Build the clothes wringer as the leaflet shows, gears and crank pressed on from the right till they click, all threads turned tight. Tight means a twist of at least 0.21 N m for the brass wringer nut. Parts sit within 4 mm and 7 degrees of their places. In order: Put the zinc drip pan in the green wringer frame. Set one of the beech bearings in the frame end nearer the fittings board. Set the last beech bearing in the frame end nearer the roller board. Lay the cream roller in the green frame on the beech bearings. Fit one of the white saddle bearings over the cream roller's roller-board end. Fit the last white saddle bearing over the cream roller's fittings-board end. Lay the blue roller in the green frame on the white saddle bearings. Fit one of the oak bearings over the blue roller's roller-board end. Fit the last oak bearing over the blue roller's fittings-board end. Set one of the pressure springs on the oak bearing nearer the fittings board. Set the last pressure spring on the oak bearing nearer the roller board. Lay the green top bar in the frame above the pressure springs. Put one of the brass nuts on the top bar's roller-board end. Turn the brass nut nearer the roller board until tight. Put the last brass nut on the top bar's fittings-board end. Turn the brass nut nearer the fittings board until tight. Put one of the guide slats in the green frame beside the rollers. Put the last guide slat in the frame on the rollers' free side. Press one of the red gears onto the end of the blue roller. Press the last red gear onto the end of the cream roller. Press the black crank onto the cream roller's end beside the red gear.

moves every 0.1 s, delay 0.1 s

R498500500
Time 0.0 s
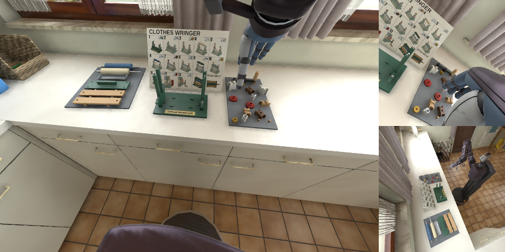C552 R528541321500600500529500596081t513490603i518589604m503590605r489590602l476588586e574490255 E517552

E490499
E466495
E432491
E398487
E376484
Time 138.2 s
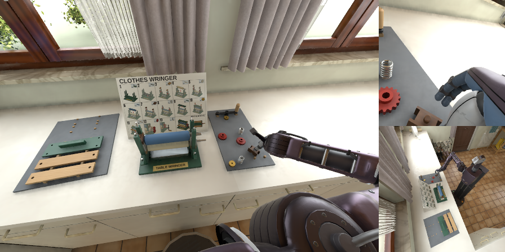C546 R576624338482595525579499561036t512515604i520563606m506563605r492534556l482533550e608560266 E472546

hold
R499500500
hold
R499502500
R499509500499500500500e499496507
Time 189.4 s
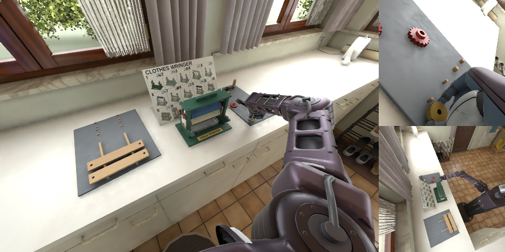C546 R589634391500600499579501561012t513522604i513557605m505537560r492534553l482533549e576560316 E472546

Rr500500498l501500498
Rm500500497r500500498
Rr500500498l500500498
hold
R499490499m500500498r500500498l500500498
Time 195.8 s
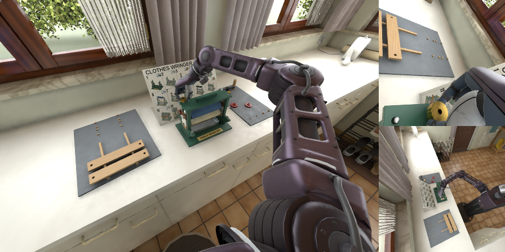C546 R493587375500600500403500523012t512523604i513556605m505538552r491535547l482535543e561543323 E472546

R499499498501550500500
R498499498501552500500
R498499498500555500500
R499499499500557500500
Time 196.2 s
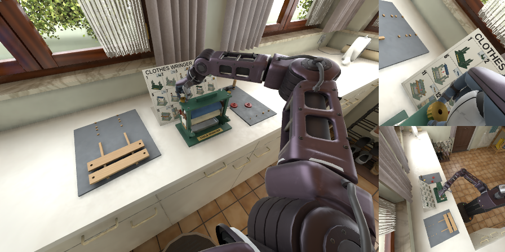C546 R493587375501600500438501578011t511523604i514556605m505538552r491535547l482535543e563536321 E472546

R499499499500560500500
R499499499501561500500e458480508
R499500499500562500500e445470505
R500499499500562499500t505515496r500501499e434463499
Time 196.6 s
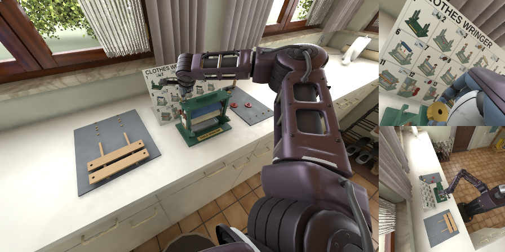C546 R493587375500600500511500599011t511523604i514556605m505538552r491535547l482535543e549528324 E472546

R500499499500553499500t503509498i501491498r500501500e438469495
R500498499501534499500t500501500i500499500r500499500
R500499499500506499500t499498500i500502500r500499500
R500500499500475499500t500497500i500503500e520496497
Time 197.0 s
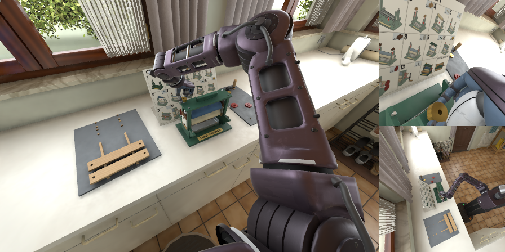C546 R493587375500600501565500576013t511522604i514557605m505538552r491535547l482535543e534521323 E472546

R500500498499451500500e545502497
R499499496499440500500i500501500e561521500
R499499497500438500500e565540501
R500499499501439500500t500499500m500500501r500500501l500500501
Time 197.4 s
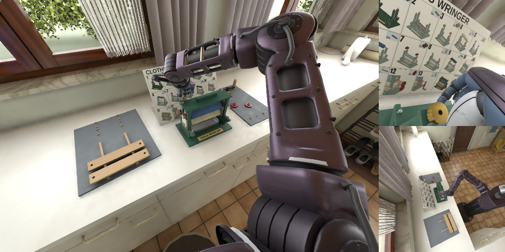C546 R493587375500600499518501598017t512519604i514559605m505538552r491535547l482535543e547523323 E472546

R500499499501441500500
R499498498500444500500i499501500m500499504r500499503l501498502
R499499498500447501500t501504501i499497501m500499509r500499508l501498507
R499499499500448501500
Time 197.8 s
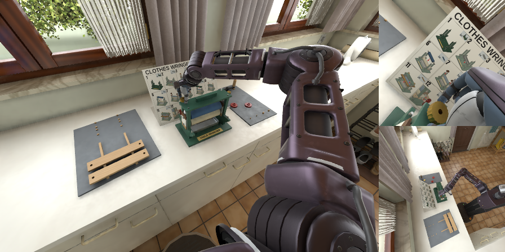C546 R493587375501600500437501577017t512519604i513560605m505537555r492534549l482533545e564536321 E472546

R500499499500450501500t501504500i500495500e497527507
R499499499500458500500t500503500i500497500
R499500498500474500500t500508498i501491498r500500499l500500499
R499500498501500500500t500514496i502484495m500500497r500500497l500500498
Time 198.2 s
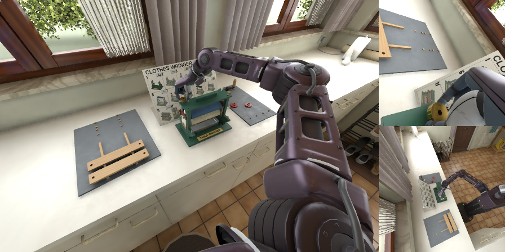C546 R493587375500600499404501528014t513521605i512558606m505537562r492534556l482533550e561544323 E472546

R500500498501528500500t500520494i503481493l501500498
R500499498501546500500t500515496i502486496r500500498l501500498
R499499498500552500500t502516495i503485495m500500497r500500498l501500498e506479493
R499499499500553500500t504517495i503483495r500500498
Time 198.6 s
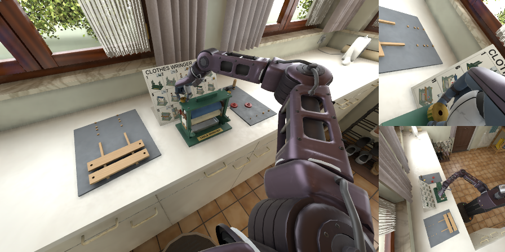C546 R493587375501600500420501561011t511523604i512556605m506537559r492534553l483533548e565539322 E472546

R499499500500556500500i503482494m500500497r500500498l500500498
R499499500501559500500t504517495m500500497r500500498l500500498e474483506
R500499500501562500500r500500498e463481508
R499500499501562500500e451474506
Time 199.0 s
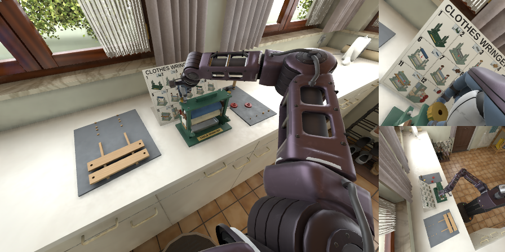C546 R493587375501600499484501599011t511523604i514556605m506537555r492534550l482533545e555532324 E472546

R500500499500561500500m500501498r500501498l500501499e441468501
R500499499501558500500t503513496i501486496e437469497
R500498499501542500500t501505499i500495499m500500501r499500500l501500500e452480496
R500499499t500499500i500501500r500499501l500499501
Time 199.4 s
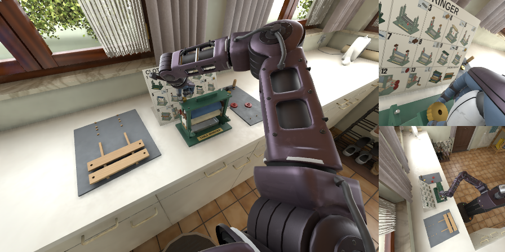C546 R493587375500600500558500581012t511522604i514556605m506538553r492534548l482534544e534521323 E472546

R501499499500485500500t500497500i500503500m500499501e510494497
R501500498499458500500t501496500i501504500
R499500497499442500500e557514499
R498500497500439500500i500502500e564534501
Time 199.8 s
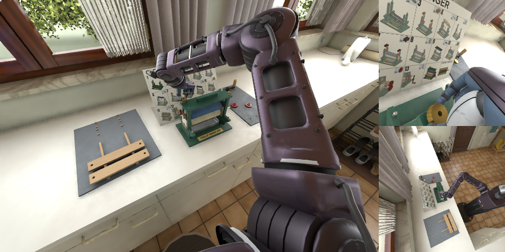C546 R494588375501600499537500593017t511518604i514560606m506537554r492533550l482532545e545522322 E472546

R499499498500439501500t500499500m500500502r500500501l501500501e560541499
R499498499501439501500t501499500i499501500m500500505r500500502l500500502
R499498498501442501500m500500505r500500504l500500503
R499498498501445501500t501501500i499499500m500500506l500500503
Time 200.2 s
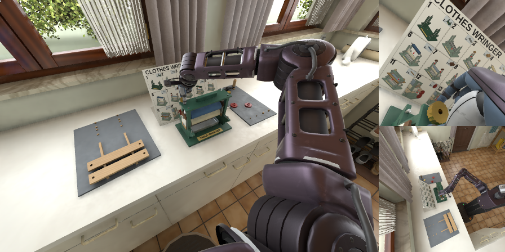C546 R493588375501600499458501591019t512517604i514561606m506536558r492533551l482532546e562534321 E472546

R500499499501449501500t501505500i499495500r500501504l500500503
R500499500501449501500
R500499499501454501500t500505500i499494500e493524508
R499499498500468501500t500504500i500499499
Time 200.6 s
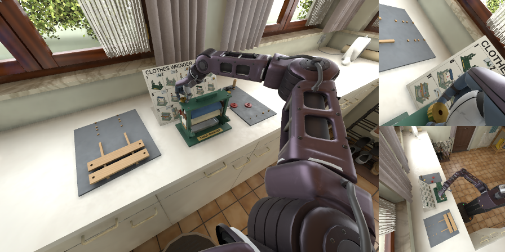C546 R493587375501600500410501543014t513521604i513559606m506536562r492534555l482532550e563542323 E472546

R499500498500489500500t499505499i501493498
R499500499500517499500t500511497i502488497m500500498r500500498l501501498
R499499499500539499500t500516495i502484495m500500497
R499499499501550500500t499510498i501490498r500500497
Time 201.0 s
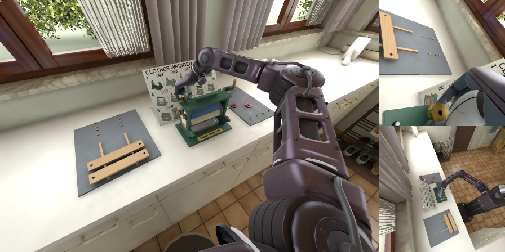C546 R493588375501600499408501540012t513522604i513556605m506536561r492534555l482533549e564542322 E472546

R500499500501553500500t500511497i501489497m500500497l500500498e500481496
R500499500501555501500t501512497i502487497r500500498
R500499500500558501500t501514496i502485496m500500497r500500498l500500498e478482505
R500499500501561501500t501515495i503483494r500500498l501501498e467480507
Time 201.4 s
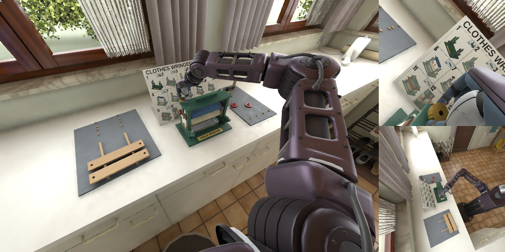C546 R493587375501600500456501590011t513523604i513556605m506537558r492534552l482533547e561535322 E472546

R500499500500562500500t501513496i502485495m500500497r500500498e454477508
R501500499500562500500t500508498i501490498r500500498l500500498e443470504
R501500499500562500500t500507499i500494499m500500498l500500498e435467499
R502498498501549499500t500503499i500497499m500500499l500500499e445474496
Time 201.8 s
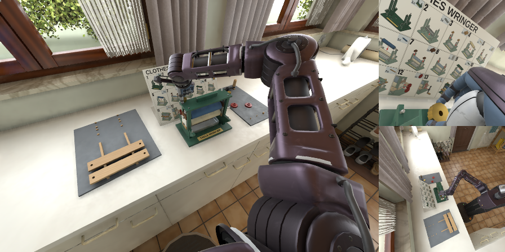C546 R493587375500600499536501593012t513522604i514556605m506537555r492534550l482534544e541524324 E472546

R501498498501529499500t500501500i500499500m500500501r500500501l500500501
R501499498500498500500t500498500i500502500e497493497
R501499498500468500500t500497500i500503500e525495496
R500499497500447500500m500500501e550506497
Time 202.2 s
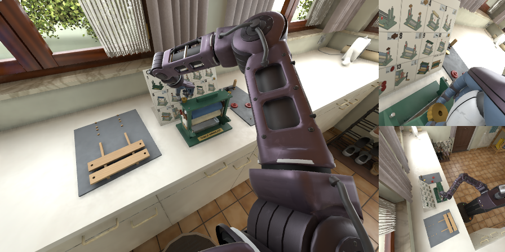C546 R494587375500600500559500581015t513519605i514558606m506537555r492534550l482534545e537520322 E472546

R498500497500439500500e563527501
R498500498500452501500t500499500m500500502r500500502l500500501e551532502
R499499500501474501500i500501500m500500504
R498498499l500500501
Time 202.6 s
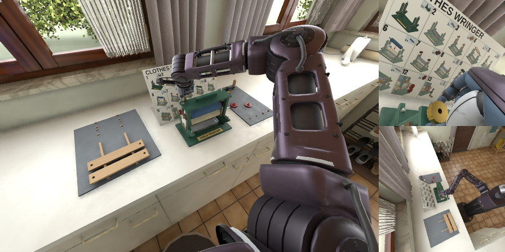C546 R493588375500600500496500600018t513518604i513560605m506536557r492534551l482534546e554528323 E472546

Ri499501500m500500504r500500502l500500501
Rl500500501
Rl500500501
Rr500500502l500500501
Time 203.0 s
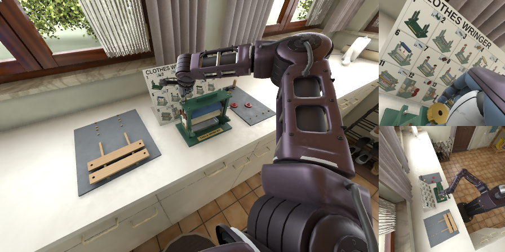C546 R493587375500600500492500600019t513518604i513561605m506536561r492534553l482534547e555528323 E472546

R500500499m499500501l500499503
R500501499
hold
hold
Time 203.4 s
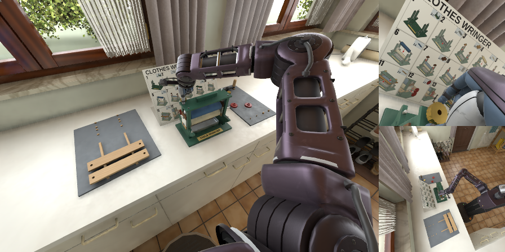C546 R493588375500600500492500600019t513518604i513561605m505536562r492534555l482533550e555529323 E472546

hold
R499499498500478499500e517515499
R498499498500456499500
R500499499500445500500
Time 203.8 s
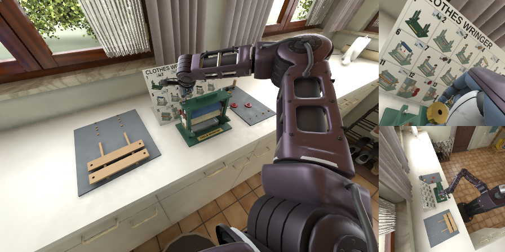C546 R493588375501600500476501597019t513518604i513561605m505536562r492534555l482533550e561533322 E472546

R501499499500446501500t500501500i500498500
R499499499500448501500t500505500i500495500
R498499499500449500500i500494500
R499499499501454500500t500504500i500494500
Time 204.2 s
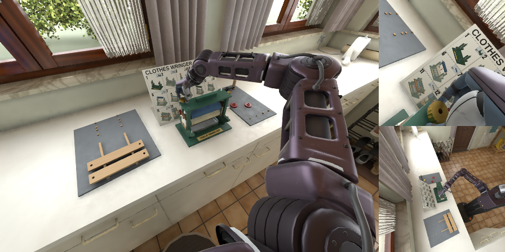C546 R493588375501600499418501558015t513520604i513559606m505536562r492534555l482533550e563540322 E472546

R499499498501467501500t499502499i500497499
R500499498501488501500t500509498i501492498m500500499r499500499l501500499
R500500498500517500500t501515496i502486495m500500497r500500497l501500498
R500499499500539499500t501518495i502484495
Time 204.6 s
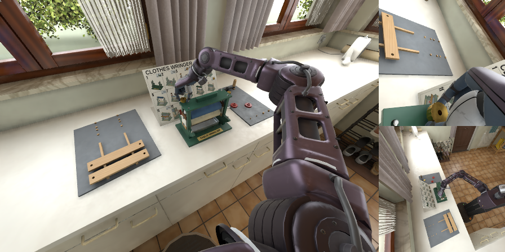C546 R493588375500600500404500527012t513521604i513556605m505536562r492534555l482533549e563543323 E472546

R499499498500551500500t501518495i502483494m500500497l501500498
R499499499501553500500m500500497r500500498l500500498
R499499499500555501500t502517495r500500498
R499499500500558500500m500500497r499500498l500500498
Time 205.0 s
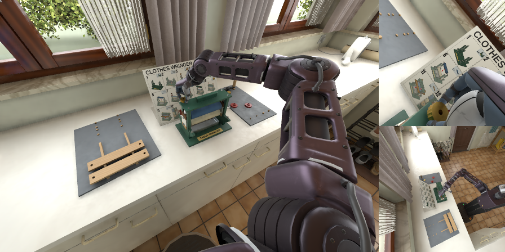C546 R493588375501600500433501575011t512523604i512555605m505536558r492534552l483533547e564538321 E472546

R499499500500561500500e466483508
R499499500501562500500m500500498r500500498l500501498e455476507
R499499499501562500500m500500498r500501498e444468503
R500499499501561500500i503484495r500500498e436467499
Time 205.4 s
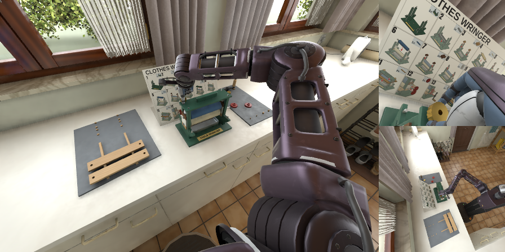C546 R493588375500600499516500599011t512522604i513555605m505536555r492534549l482533545e547528324 E472546

R500499500501549500500t501508498i501492498r499500500e445476496
R500498500501530500500t500499500i500501500m500500501r500499501l500499501
R500499499500499500500t501498500i500502500e497493497
R500499499499468500500t502496500i500504500r500500501e525494496
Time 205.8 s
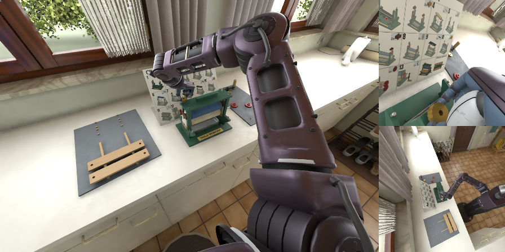C546 R494587376500600501566499575014t511520604i513556605m505536554r492533549l482533545e534521323 E472546

R500500498499447500500t501497500e549506498
R499500497499440500500e563527501
R499500497500439500500t500499500m500500502r500500501l500500501e562535499
R499499498501439500500i500501500m500500505r500500503
